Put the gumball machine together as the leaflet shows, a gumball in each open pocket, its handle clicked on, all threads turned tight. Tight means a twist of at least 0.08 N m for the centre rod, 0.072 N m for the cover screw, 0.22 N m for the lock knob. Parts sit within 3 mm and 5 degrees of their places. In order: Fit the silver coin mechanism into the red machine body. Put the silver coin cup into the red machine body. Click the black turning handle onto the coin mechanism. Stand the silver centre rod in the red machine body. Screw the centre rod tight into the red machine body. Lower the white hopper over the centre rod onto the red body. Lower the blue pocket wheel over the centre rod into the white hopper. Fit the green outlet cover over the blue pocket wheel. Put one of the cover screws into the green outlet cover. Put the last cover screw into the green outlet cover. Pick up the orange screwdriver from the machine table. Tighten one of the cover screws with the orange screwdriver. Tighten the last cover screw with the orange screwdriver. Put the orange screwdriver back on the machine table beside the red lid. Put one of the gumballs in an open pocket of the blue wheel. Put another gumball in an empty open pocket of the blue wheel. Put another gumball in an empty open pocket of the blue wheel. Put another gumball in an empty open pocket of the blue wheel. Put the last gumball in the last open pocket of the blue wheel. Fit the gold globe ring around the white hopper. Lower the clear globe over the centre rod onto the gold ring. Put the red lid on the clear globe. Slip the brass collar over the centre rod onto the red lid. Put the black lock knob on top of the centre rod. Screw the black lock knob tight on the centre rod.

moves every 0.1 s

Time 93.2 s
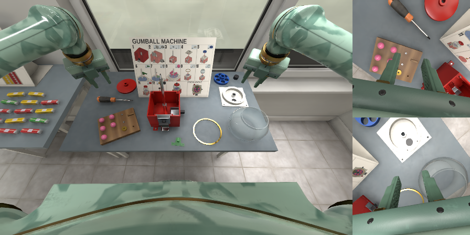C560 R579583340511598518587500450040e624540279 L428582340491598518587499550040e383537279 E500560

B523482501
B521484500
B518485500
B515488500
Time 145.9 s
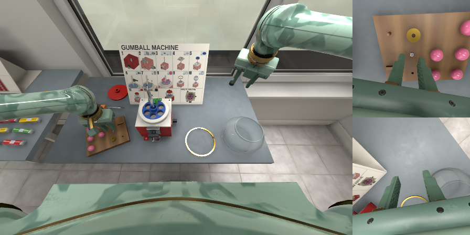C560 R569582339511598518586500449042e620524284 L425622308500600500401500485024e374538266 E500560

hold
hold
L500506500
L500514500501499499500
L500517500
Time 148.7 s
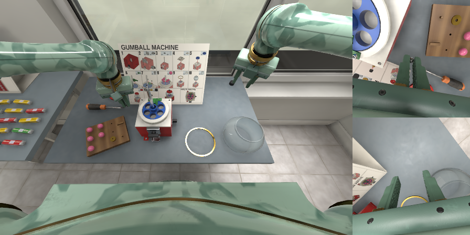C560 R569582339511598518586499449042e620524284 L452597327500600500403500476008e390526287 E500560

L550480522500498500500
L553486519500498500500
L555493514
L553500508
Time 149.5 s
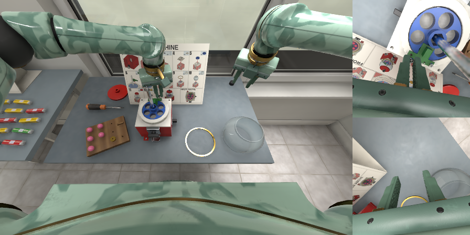C560 R569582339511598518586499449042e620524284 L485594335500600499404500474008e422523304 E500560

hold
hold
hold
L500502499
L499505499
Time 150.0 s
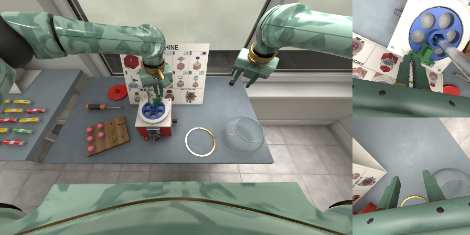C560 R569582339511598518586499449042e620524284 L485594335500600499404500474008e422523304 E500560

L499506499
L499506499500500499500
L500505499
L500505500
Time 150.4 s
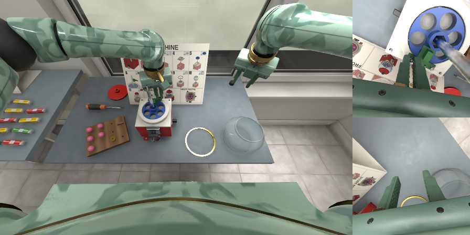C560 R569582339511598518586499449042e620524284 L485597334501600499403501474008e421525304 E500560

L500505500
L500506500
L500505499
L500499499
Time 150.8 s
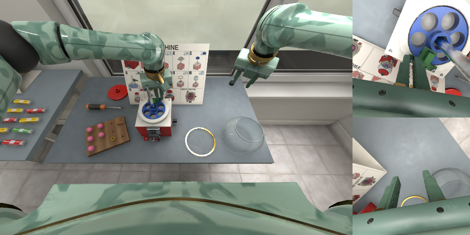C560 R569582339511598518586500449042e620524284 L485598335501600499404501474008e421526305 E500560

hold
hold
hold
hold
hold
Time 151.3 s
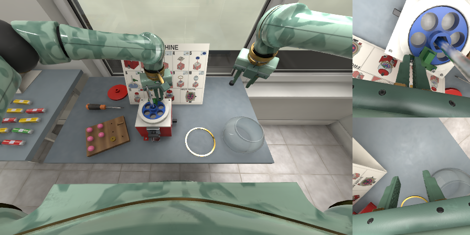C560 R569582339511598518586499450042e620524284 L485598335501600499404501474008e421526304 E500560

L500500500500519500500
L500500500500537500500
L500500500500545500500
L500500500500545500500
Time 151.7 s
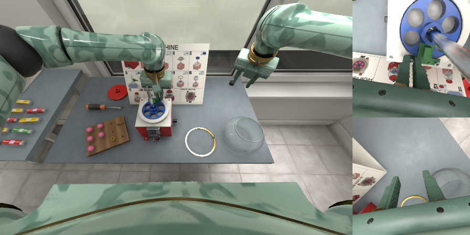C560 R569582339511598518586500450042e620524284 L485598335501600499400501507008e421529304 E500560

L500500499500546500500
L500500499500546500500
L501500499500545500500
L501500499500542500500
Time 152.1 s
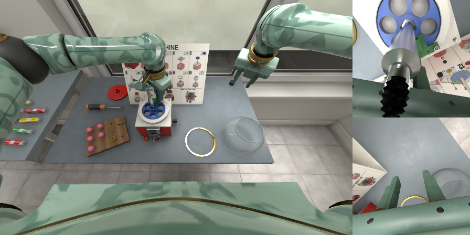C560 R569582339511598518586499450042e620524284 L485598335500600499431500572008e420534304 E500560

L501500500500527500500
L500500500
hold
hold
hold
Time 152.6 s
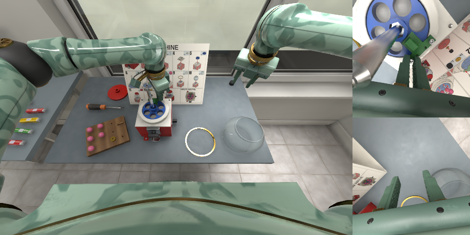C560 R569582339511598518586499449042e620524284 L485598335499600500450500587008e420535304 E500560

L500500500500500500510
L500500500500500500508
L500500499
hold
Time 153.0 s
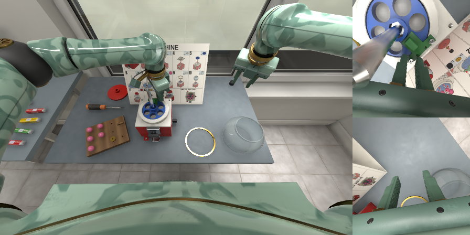C560 R569582339511598518586499449042e620524284 L485598334499600499450500587016e420535304 E500560

hold
hold
L499489501
L497480504500500500531
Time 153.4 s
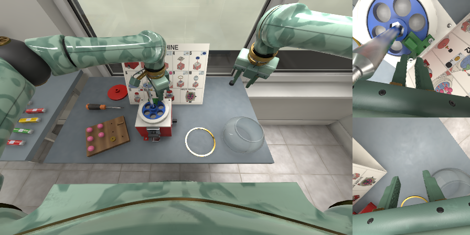C560 R569582339511598518586499450042e620524284 L485596335500600500450500587016e420535304 E500560

L486478514
L474485525500501500500
L461493528500503500500
L454501524500505500500
